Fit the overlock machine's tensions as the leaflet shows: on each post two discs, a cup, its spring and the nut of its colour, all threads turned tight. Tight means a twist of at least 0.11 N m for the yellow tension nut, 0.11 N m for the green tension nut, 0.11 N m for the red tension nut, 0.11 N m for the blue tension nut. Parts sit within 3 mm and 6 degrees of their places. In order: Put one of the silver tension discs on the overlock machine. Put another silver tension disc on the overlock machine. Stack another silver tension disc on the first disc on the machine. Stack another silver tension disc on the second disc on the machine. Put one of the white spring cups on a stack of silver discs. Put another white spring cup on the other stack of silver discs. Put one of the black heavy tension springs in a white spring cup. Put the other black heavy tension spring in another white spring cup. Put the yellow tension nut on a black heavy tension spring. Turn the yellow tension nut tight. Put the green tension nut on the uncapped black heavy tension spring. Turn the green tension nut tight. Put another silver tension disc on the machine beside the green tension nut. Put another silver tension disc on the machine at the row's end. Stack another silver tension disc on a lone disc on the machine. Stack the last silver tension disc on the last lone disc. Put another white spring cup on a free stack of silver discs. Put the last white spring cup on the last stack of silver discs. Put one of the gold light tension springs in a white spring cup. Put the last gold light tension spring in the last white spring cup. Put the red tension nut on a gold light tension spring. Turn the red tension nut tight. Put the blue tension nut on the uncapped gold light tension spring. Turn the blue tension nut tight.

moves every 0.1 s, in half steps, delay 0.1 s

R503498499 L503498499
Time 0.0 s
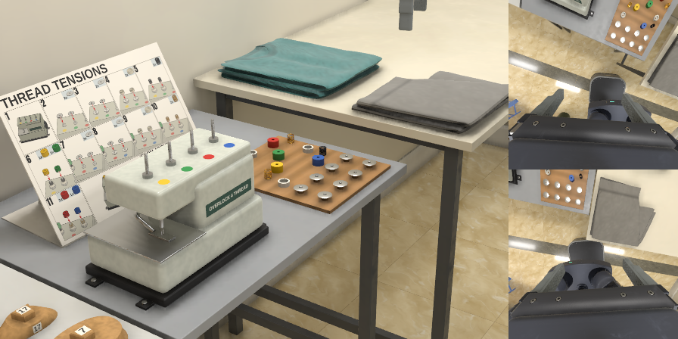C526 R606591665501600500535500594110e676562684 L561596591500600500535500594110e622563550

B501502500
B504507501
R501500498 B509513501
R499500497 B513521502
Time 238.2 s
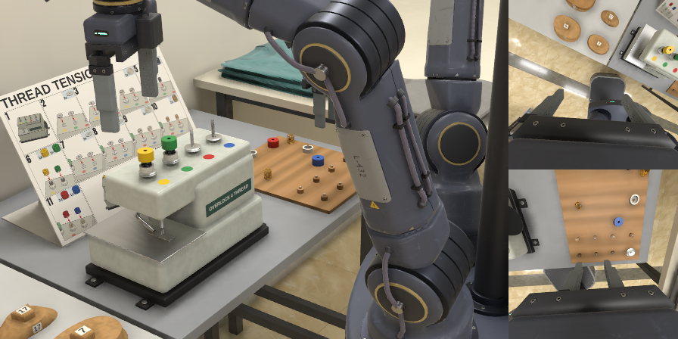C526 R536667649500600499559501581040e578562601 L458596497500600500528500596110e522563460

R575554562
R574554564
R575558562
R561560548
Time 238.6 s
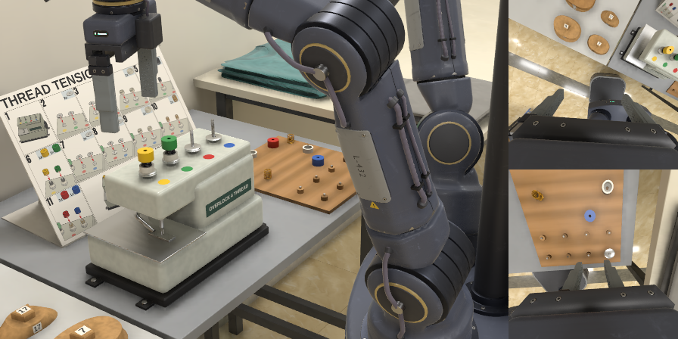C526 R550678661500600499559501581040e563565606 L458596497500600500528500596110e522563460

R543560533
R523548517
R509530505
R501514498
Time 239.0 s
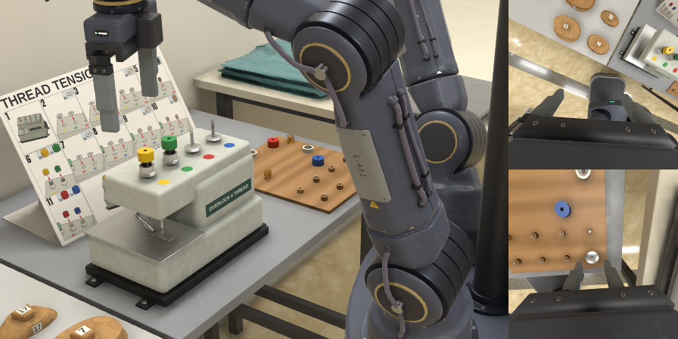C526 R556689665500600499559501581040e557571614 L458596497500600500528500596110e522563460

R499506497
hold
hold
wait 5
R501500498
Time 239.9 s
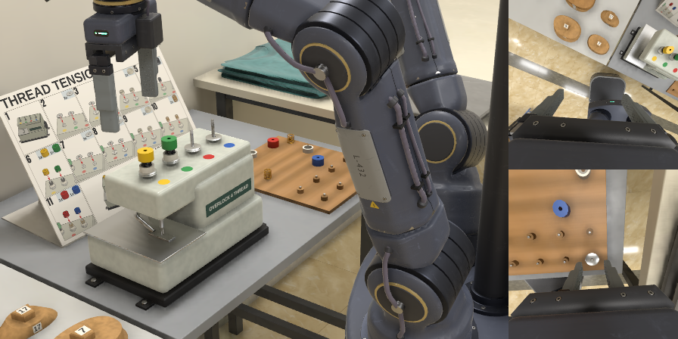C526 R555689665500600500559500581040e556571614 L458596497500600500528500596110e522563460

hold
hold
R501498498
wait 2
R501504498
R499510497
R499520497
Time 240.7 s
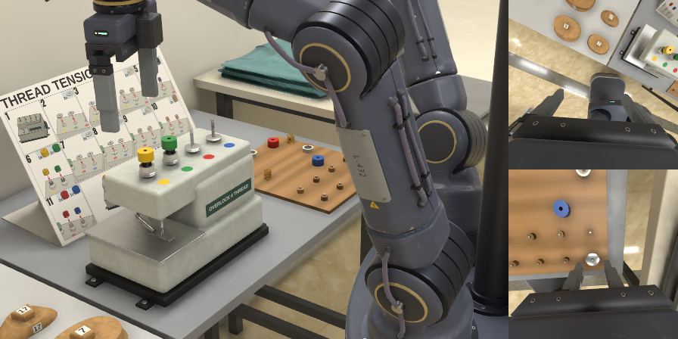C526 R555691665500600500559500581040e556572615 L458596497500600500528500596110e522563460

R499526497
R501526498
R500516500
R501506498
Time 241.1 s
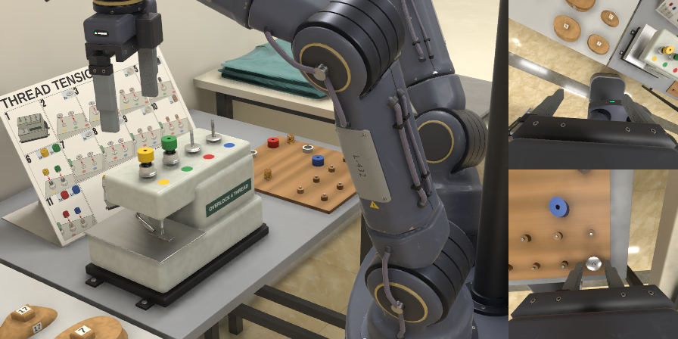C526 R555695665500600499559500581040e554574618 L458596497500600500528500596110e522563460

hold
hold
R502498501502500501481
hold
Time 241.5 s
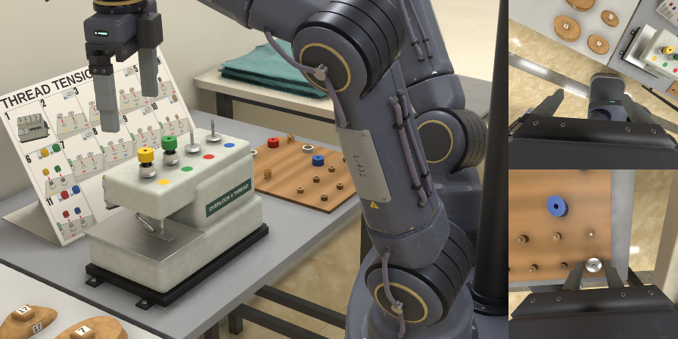C526 R555696665500600500559500581040e554574618 L458596497500600500528500596110e522563460

hold
hold
hold
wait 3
R501488498500500500490
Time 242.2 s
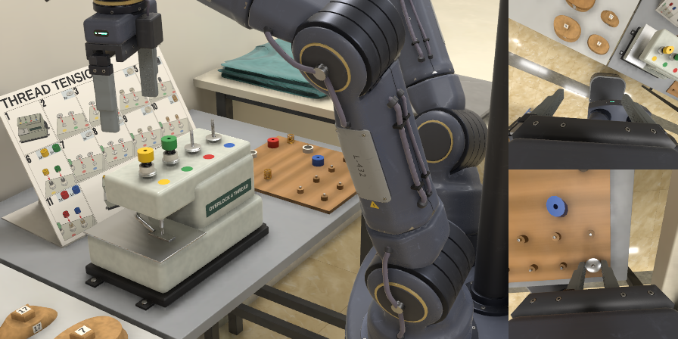C526 R555696665500600500559500581029e554574618 L458596497500600500528500596110e522563460

R499474497
R494450493
R486434486
R465430468
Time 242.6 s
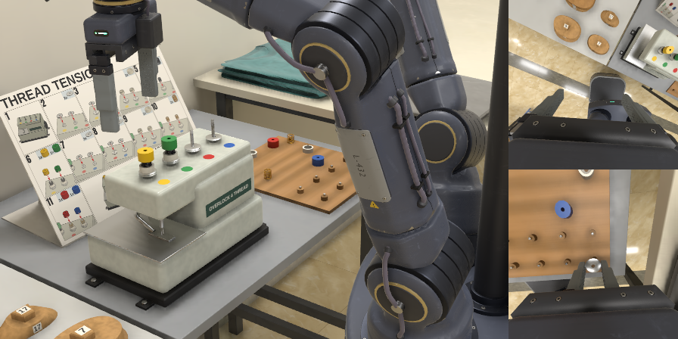C526 R553687664500600500559500581029e558569612 L458595497500600500528500596110e522563460

R443434451
R432438443
R430442442e541478460
R428442441e543484469
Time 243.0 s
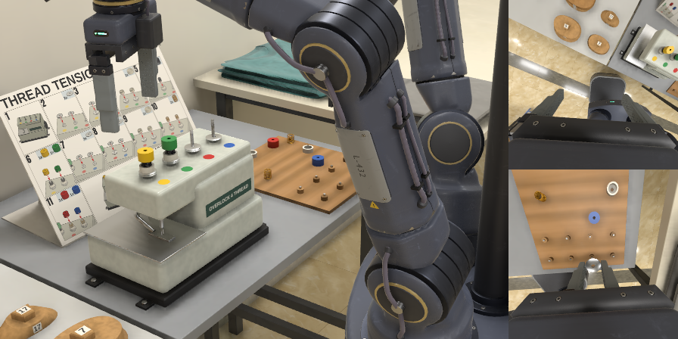C526 R540674653500600501559500581029e567563601 L458595497500600500528500596110e522563460

R427442439e546492481
R429442439e541498492
R428442441e527498497
R428442441
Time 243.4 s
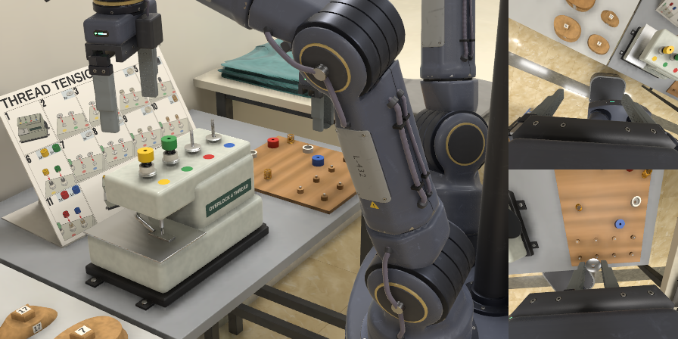C526 R523660639500600501559499581029e576562598 L458595497500600500528500596110e522563460

R429442439
R429444439
R427444439
R427446439
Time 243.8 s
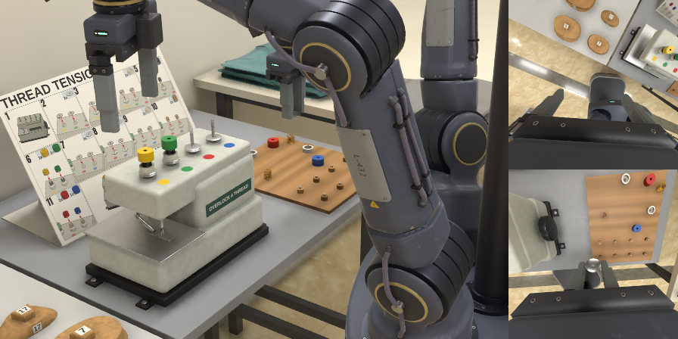C526 R507649627500600501559499581029e574561596 L458596497500600500528500596110e522563460

R425448438
R425452438
R424458435
R422466435
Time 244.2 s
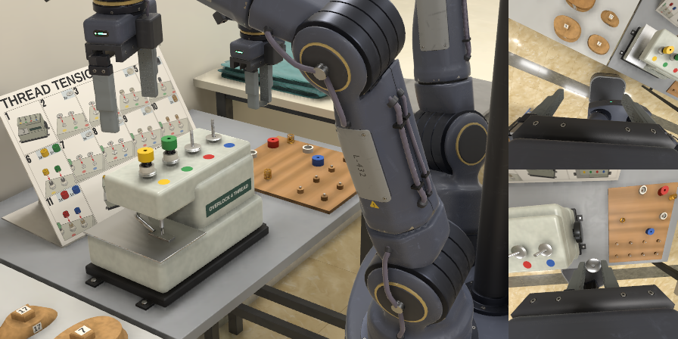C526 R491639614500600501559499581029e564560590 L458596497500600500528500596110e522563460

R422474435e432506453
R432488443e439508458
R443500453e448510468
R467512473e466508481
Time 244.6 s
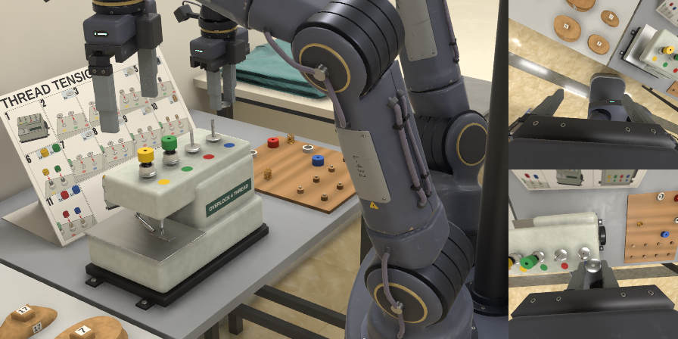C526 R478637604501600501559499581029e551561581 L458596496500600500528500596110e522563460

R487516489
R499512497
R501506498
hold
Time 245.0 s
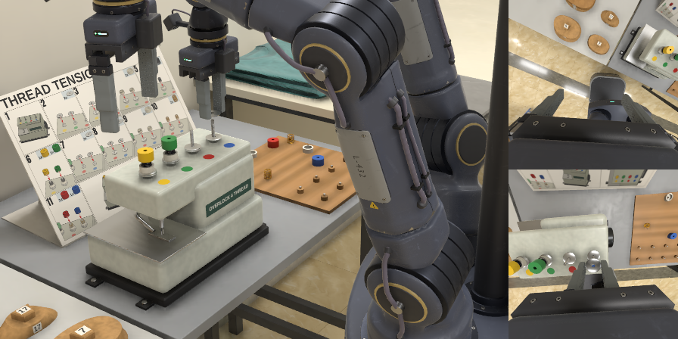C526 R476640602500600500559500581029e549562580 L458596496500600500528500596110e522563460

R502500501
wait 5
R504498501
hold
hold
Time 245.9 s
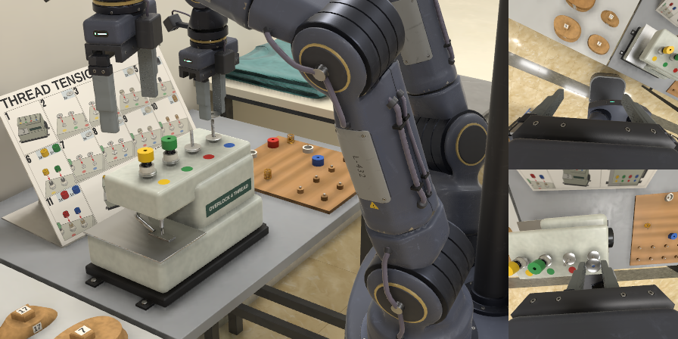C526 R476640603500600500559500581029e549562580 L458596496500600500528500596110e522563460

hold
R502500501
R502502501
R503506499
R503508499
R502510501
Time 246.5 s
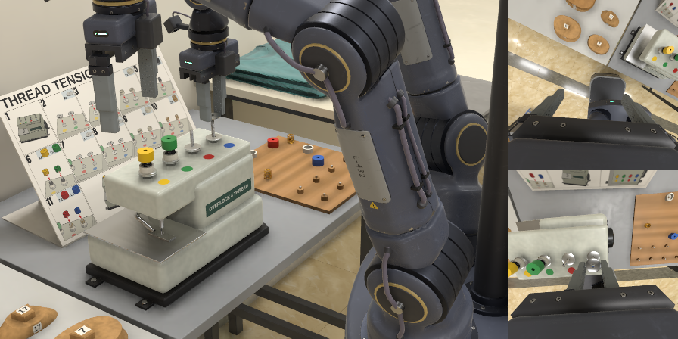C526 R476642603500600500559500581029e549562580 L458596496500600500528500596110e522563460

R502510501
R503510499
R503510499
R502510501
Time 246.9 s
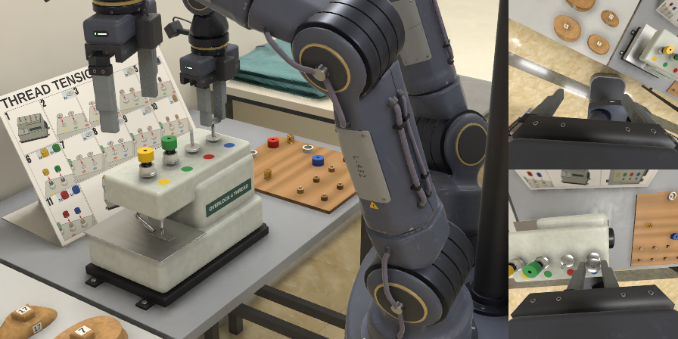C526 R476644603500600501559500581029e548562580 L458596496500600500528500596110e522563460

R502510501
R502510501
R503510499
R503510499
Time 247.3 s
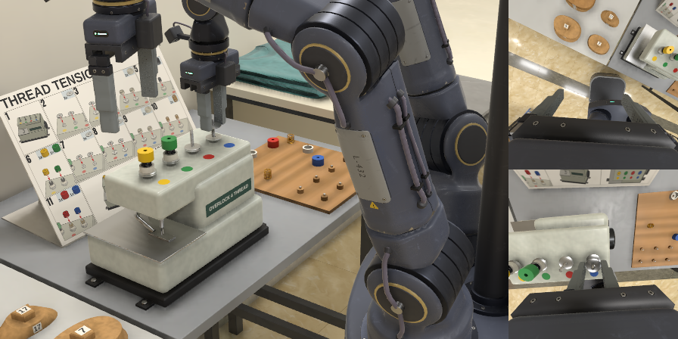C526 R476646603500600500559500581029e547563580 L458596496500600500528500596110e522563460

R502510501
R502510501
R502510501
R502510501
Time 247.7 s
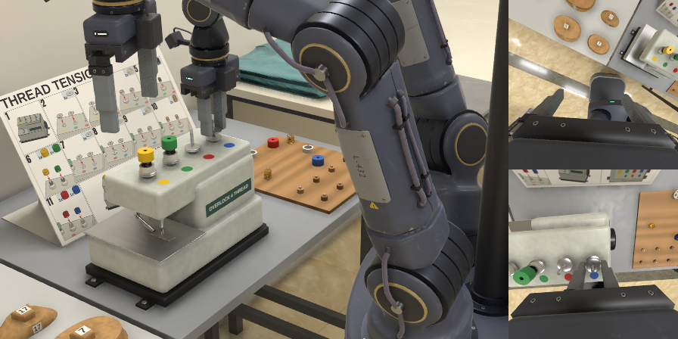C526 R476649603500600500559500581029e546563580 L458596496500600500528500596110e522563460

R502510501
R503508499500500500511
hold
hold
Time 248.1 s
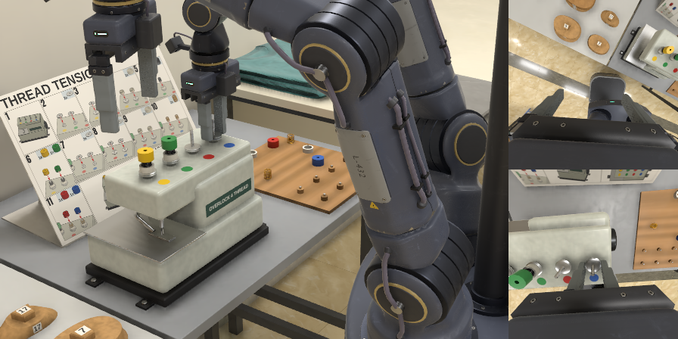C526 R476650603500600500559500581029e546563580 L458596496500600500528500596110e522563460

hold
hold
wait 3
R502488501
R502474501
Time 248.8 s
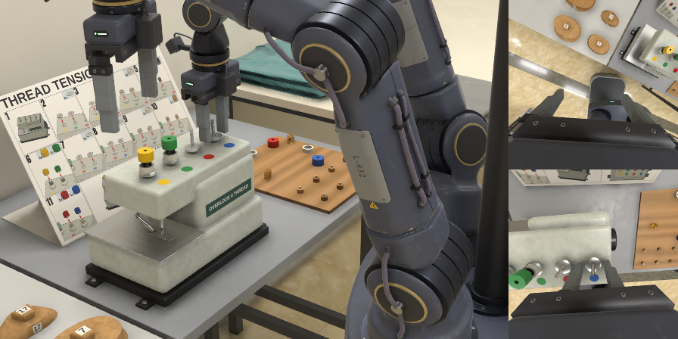C526 R476650603500600500559499581040e546563580 L458596496500600500528500596110e522563460

R502450501
R504434508500500500495
R509444540
R516472576
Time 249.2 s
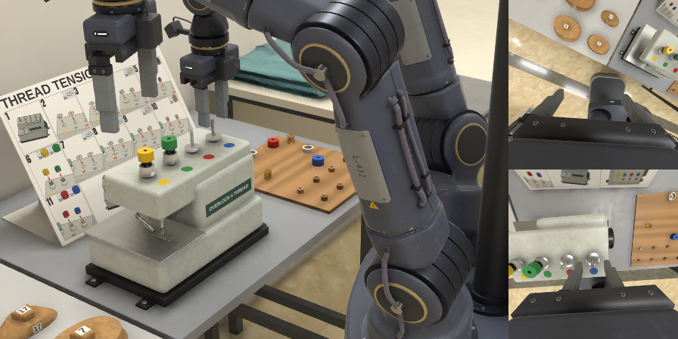C526 R476640604500600500559500581037e550562582 L458596496500600500528500596110e522563460

R520506597
R521528599
R521544599e471514526
R520550595
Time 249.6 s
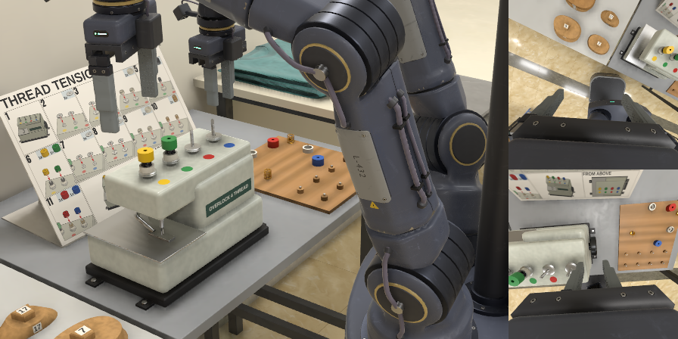C526 R481643626500600500559500581035e546564588 L458596497500600500528500596110e522563460

R518554590
R519556592
R519558588
R517558585
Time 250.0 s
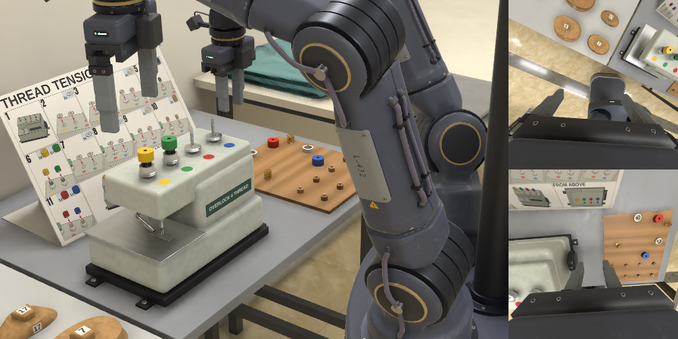C526 R484654643500600500559500581035e539569596 L458596497500600500528500596110e522563459

R517560587
R519562588
R519560586
R519558588
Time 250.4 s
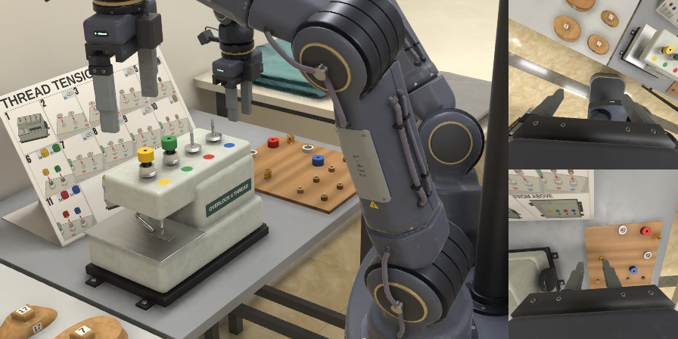C526 R488668664500600500559500581035e532578607 L458596497500600500528500596110e522563459

R519560588
R516560583
R514564567e476560549
R510560542e479550533
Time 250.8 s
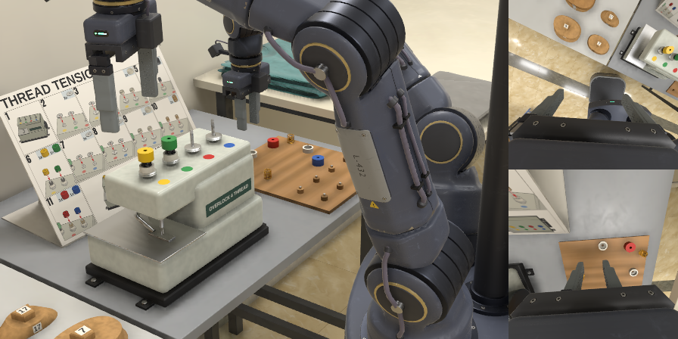C526 R491680680500600500559500581035e527590619 L458596497500600500528500596110e522563459

R506546519
R502526505
R499512497
R501506498
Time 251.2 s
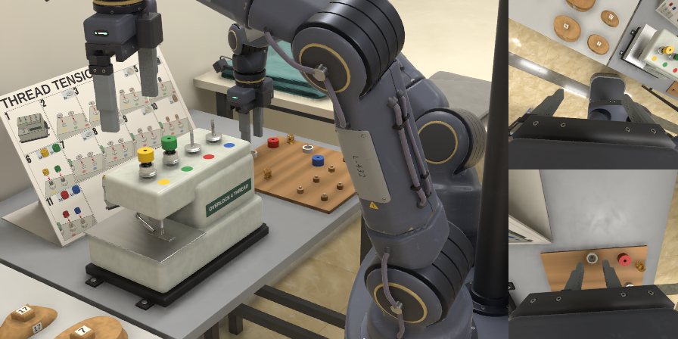C526 R492689684500600500559500581035e525595622 L458595497500600500528500596110e522563460

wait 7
R501498498
hold
hold
R499504497
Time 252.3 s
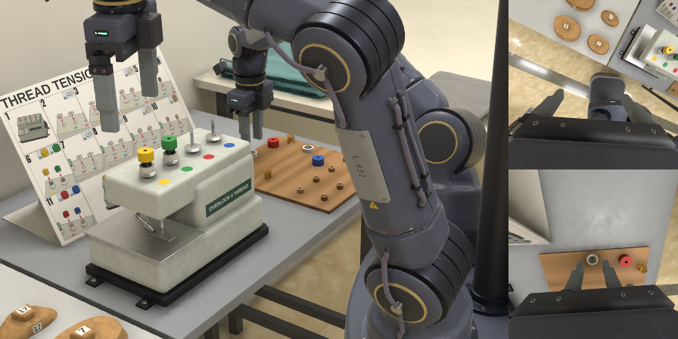C526 R491690684500600500559500581035e525595622 L458596497500600500528500596110e522563460

R500512496
R501524496
R501532498
R500530500
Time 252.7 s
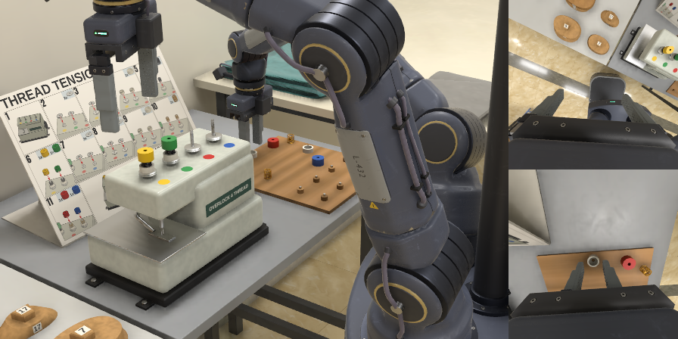C526 R491694683500600500559500581035e524597623 L458595497500600500528500596110e522563460

R501518498
R503508499
hold
hold
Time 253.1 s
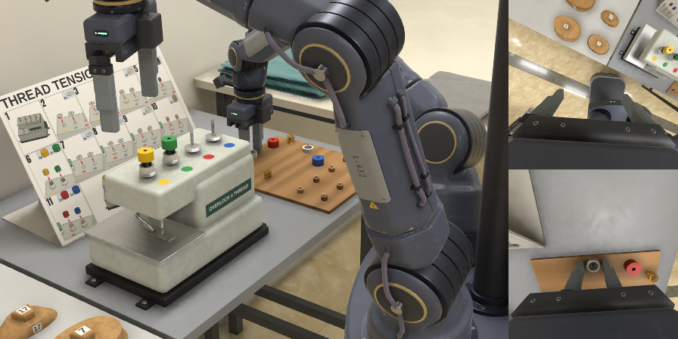C526 R491697683500600500559500581035e523599623 L458595497500600500528500596110e522563460

R501498498500500500481
hold
hold
hold
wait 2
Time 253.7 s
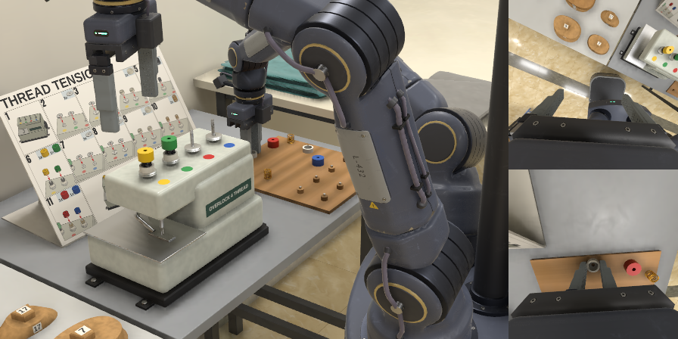C526 R491697683500600500559500581024e523599623 L458595497500600500528500596110e522563460

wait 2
R501486498
R501472498
R498450493
R494432483
R483424460
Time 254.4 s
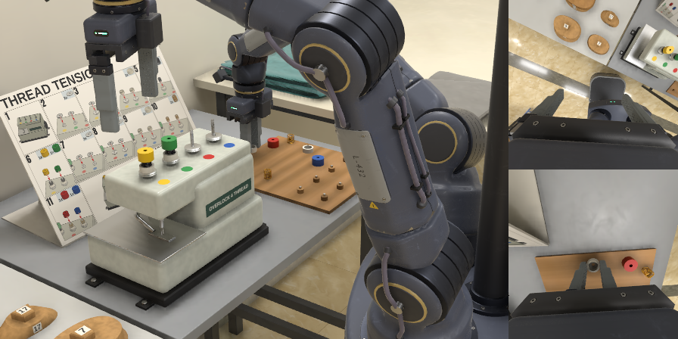C526 R491688682500600500559500581024e525594621 L458595497500600500528500596110e522563460

R474424437
R468428424
R467428422
R467432422e506460445
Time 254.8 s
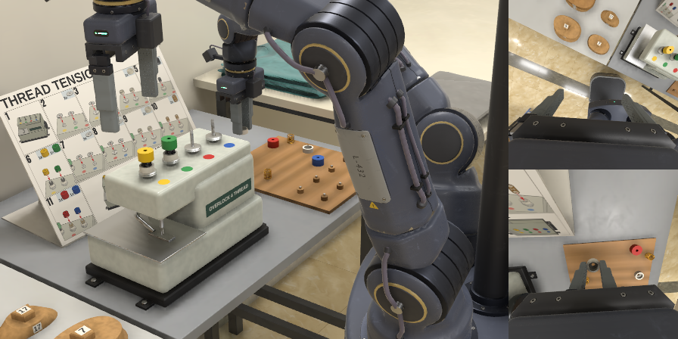C526 R485675669500600500559500581024e528583610 L458596497500600500528500596110e522563460

R467434422
R466434419
R466432419
R468432420
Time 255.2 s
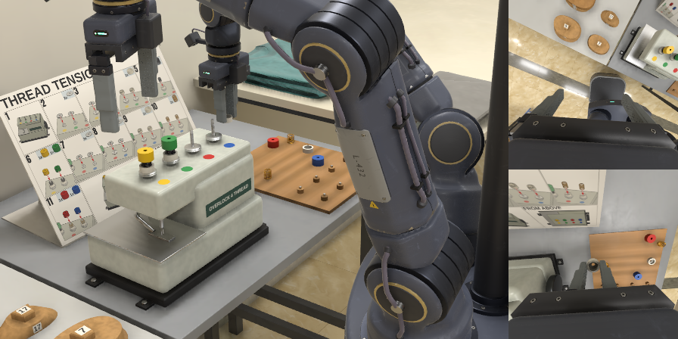C526 R478661653500600500559500581024e530575599 L458596497500600500528500596110e522563460

R469436422
R469436416
R473442413
R478448409
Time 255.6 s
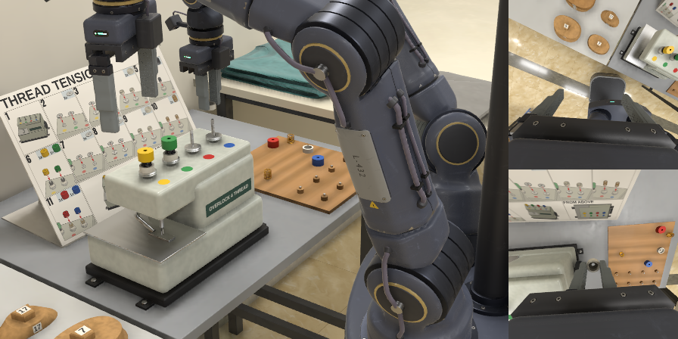C526 R471648636500600501559500581024e534571591 L458596497500600500528500596110e522563460

R482454404e514482456
R488462400e517484455
R492466395e520484456
R497474394e523486462
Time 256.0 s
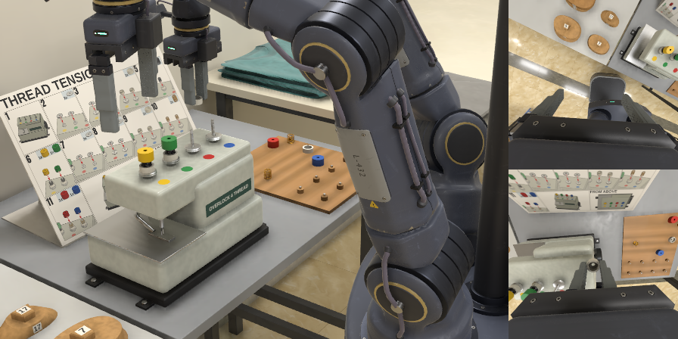C526 R467639616500600501559499581024e538567581 L458596497500600500528500596110e522563460

R502484396e522486463
R507496407e519490466
R508504426
R506510455
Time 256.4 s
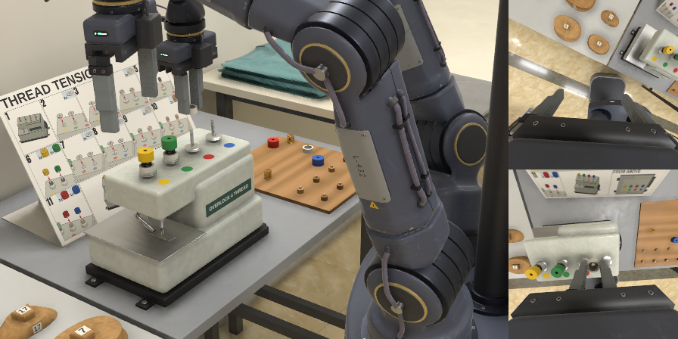C526 R467636595500600501559499581024e542564575 L458596496500600500528500596110e522563460

R503514480
R502512494
R501506496
R503502499
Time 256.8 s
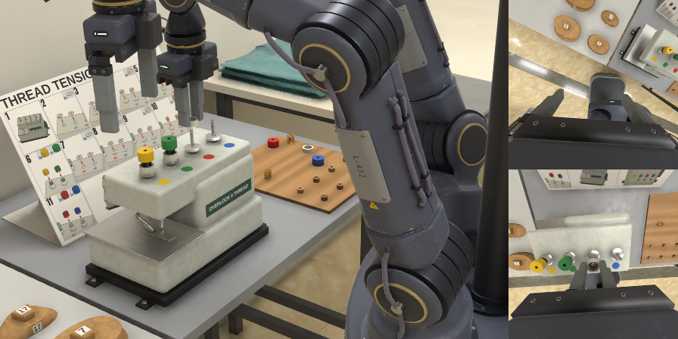C526 R467639591500600500559500581024e542564574 L458596496500600500528500596110e522563460

hold
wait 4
R502500501
hold
hold
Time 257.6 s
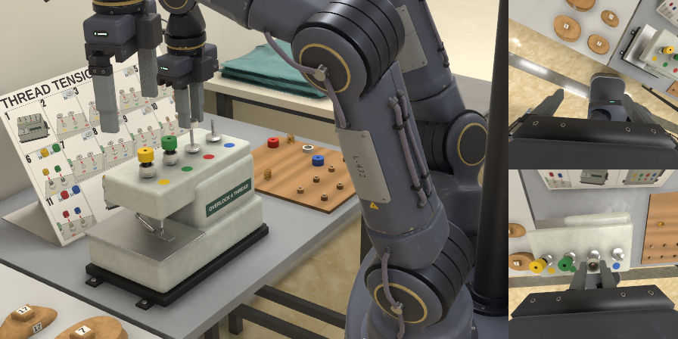C526 R467639591500600500559500581024e542564574 L458596496500600500528500596110e522563460

hold
R504500501
R504502501
R502504501
R502508501
R502510501
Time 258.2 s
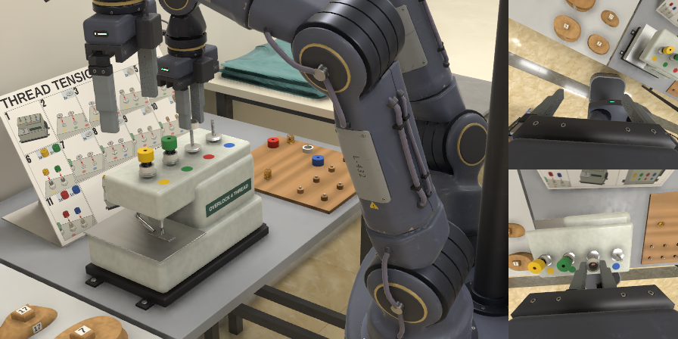C526 R467640591500600500559500581024e542564574 L458596496500600500528500596110e522563460

R502510501
R503508499
R503508499
R502510501
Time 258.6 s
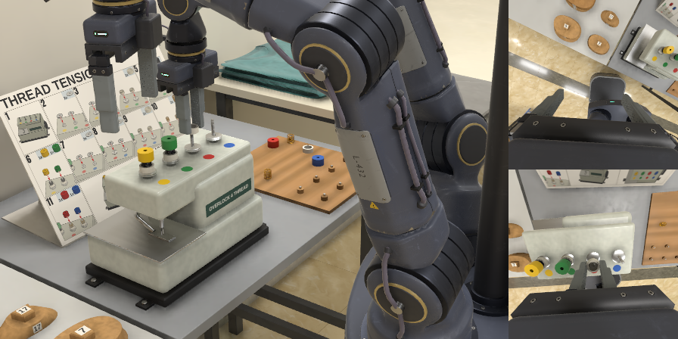C526 R467643591500600500559500581024e542564574 L458596496500600500528500596110e522563460

R502510501
R502510501
R503508499
R502508501
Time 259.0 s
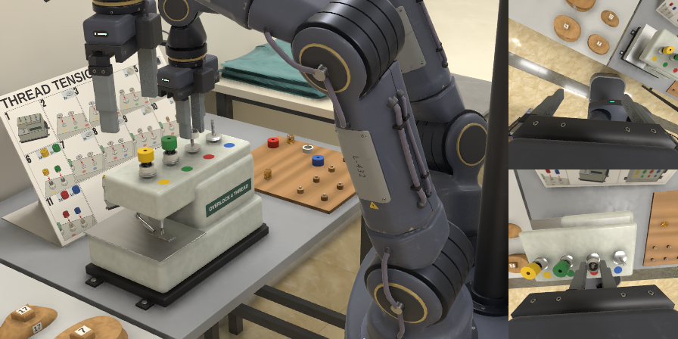C526 R467645591500600500559499581024e541565573 L458596496500600500528500596110e522563460

R502508501
R502510501
R503510499
R503510499
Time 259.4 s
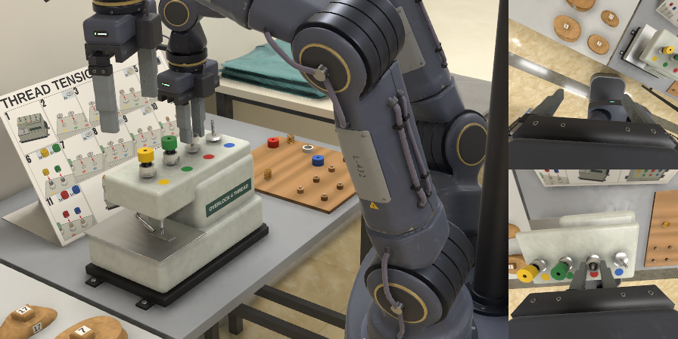C526 R467647591500600500559500581024e540565573 L458596496500600500528500596110e522563460

R502510501
R502508501499500502511
hold
hold
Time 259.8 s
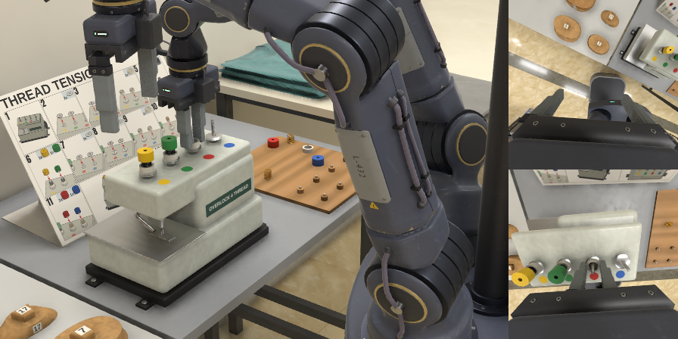C526 R467649591500600500559500581024e540565574 L458596496500600500528500596110e522563460

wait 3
R502498501
hold
hold
R502488501
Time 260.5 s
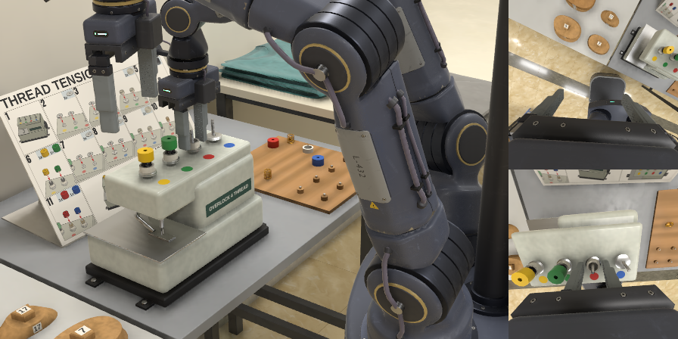C526 R467649591500600500559500581035e540565574 L458596496500600500528500596110e522563460

R502472501
R505448504
R510434514
R528448545
